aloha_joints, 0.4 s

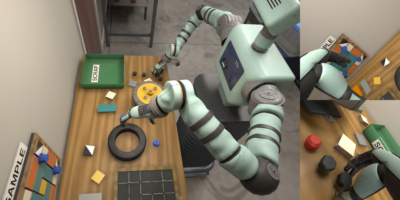R joints 7 73 -55 113 21 -32 63, 313 -324 875, 0 0 -100, 94 34 0, 33, tips 12 16 105, 21 62 106, 5 62 105. L joints 78 79 -51 109 108 -97 79, 488 277 1310, 0 0 -100, -100 0 0, 81, tips 13 10 103, 20 -89 104, 5 -89 105. Torso joints 408. Base. Camera 523 581 1898, -11 -55 -83, -99 7 9
[1.366, 1.382, -0.895, 1.900, 1.879, -1.697, 1.372, 1.00, 0.013, 0.010, 0.103, 0.020, -0.089, 0.104, 0.005, -0.089, 0.105, 0.119, 1.280, -0.955, 1.976, 0.372, -0.556, 1.103, 0.41, 0.012, 0.016, 0.105, 0.021, 0.062, 0.106, 0.005, 0.062, 0.105, 0.408, 0.000, 0.000, 0.000]

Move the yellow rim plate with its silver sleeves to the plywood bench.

[1.366, 1.382, -0.895, 1.901, 1.879, -1.697, 1.372, 1.00, 0.013, 0.010, 0.103, 0.020, -0.089, 0.104, 0.005, -0.089, 0.105, 0.122, 1.277, -0.956, 1.978, 0.375, -0.563, 1.104, 0.45, 0.012, 0.015, 0.105, 0.021, 0.064, 0.106, 0.005, 0.064, 0.105, 0.408, 0.000, 0.000, 0.000]
